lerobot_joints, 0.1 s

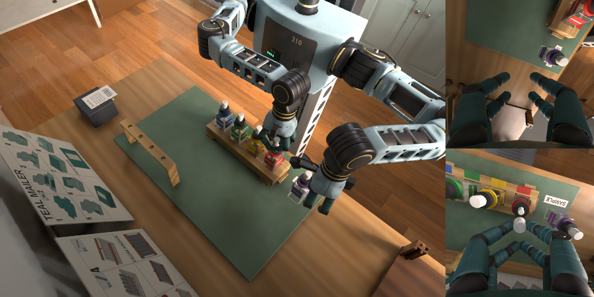R joints 98 -19 -82 68 -86 98 162, 364 178 999, 1 0 -100, -26 97 -1, 14, tips 18 -15 131, 19 15 131, -19 7 128, -19 -6 128. L joints 113 74 -97 105 -80 103 -128, 433 364 1025, -1 0 -100, -94 -35 1, 30, tips 19 24 131, 19 -23 131, -19 -23 131, -19 23 131. Torso joints 652. Base. Camera 803 404 1659, -40 -40 -83, -71 70 1
{"right_j1.pos": 97.9, "right_j2.pos": -18.6, "right_j3.pos": -82.2, "right_j4.pos": 68.1, "right_j5.pos": -85.7, "right_j6.pos": 97.7, "right_j7.pos": 162.5, "right_grip.pos": 13, "right_thumb_x.pos": 18.2, "right_thumb_y.pos": -15.3, "right_thumb_z.pos": 130.8, "right_index_x.pos": 18.6, "right_index_y.pos": 15.2, "right_index_z.pos": 130.9, "right_middle_x.pos": -18.6, "right_middle_y.pos": 6.5, "right_middle_z.pos": 127.5, "right_ring_x.pos": -18.6, "right_ring_y.pos": -6.5, "right_ring_z.pos": 127.8, "left_j1.pos": 112.8, "left_j2.pos": 74.3, "left_j3.pos": -97.0, "left_j4.pos": 105.2, "left_j5.pos": -80.1, "left_j6.pos": 103.1, "left_j7.pos": -127.7, "left_grip.pos": 27, "left_thumb_x.pos": 18.8, "left_thumb_y.pos": 23.5, "left_thumb_z.pos": 130.8, "left_index_x.pos": 18.6, "left_index_y.pos": -23.1, "left_index_z.pos": 130.9, "left_middle_x.pos": -18.6, "left_middle_y.pos": -22.9, "left_middle_z.pos": 131.0, "left_ring_x.pos": -18.6, "left_ring_y.pos": 22.8, "left_ring_z.pos": 131.0, "t1.pos": 651.6, "forward.pos": 0.0, "left.pos": 0.0, "turn_left.pos": 0.0}

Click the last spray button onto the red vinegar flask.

{"right_j1.pos": 97.0, "right_j2.pos": -16.7, "right_j3.pos": -82.1, "right_j4.pos": 72.8, "right_j5.pos": -85.9, "right_j6.pos": 96.3, "right_j7.pos": 165.3, "right_grip.pos": 0, "right_thumb_x.pos": 18.2, "right_thumb_y.pos": 1.6, "right_thumb_z.pos": 122.8, "right_index_x.pos": 18.6, "right_index_y.pos": -9.8, "right_index_z.pos": 118.9, "right_middle_x.pos": -18.6, "right_middle_y.pos": -8.5, "right_middle_z.pos": 119.5, "right_ring_x.pos": -18.6, "right_ring_y.pos": 8.5, "right_ring_z.pos": 119.8, "left_j1.pos": 112.8, "left_j2.pos": 74.3, "left_j3.pos": -97.0, "left_j4.pos": 105.3, "left_j5.pos": -80.1, "left_j6.pos": 103.1, "left_j7.pos": -127.7, "left_grip.pos": 28, "left_thumb_x.pos": 18.8, "left_thumb_y.pos": 23.4, "left_thumb_z.pos": 130.8, "left_index_x.pos": 18.6, "left_index_y.pos": -23.2, "left_index_z.pos": 130.8, "left_middle_x.pos": -18.6, "left_middle_y.pos": -23.2, "left_middle_z.pos": 131.0, "left_ring_x.pos": -18.6, "left_ring_y.pos": 22.2, "left_ring_z.pos": 131.0, "t1.pos": 651.6, "forward.pos": 0.1, "left.pos": 0.0, "turn_left.pos": 0.0}
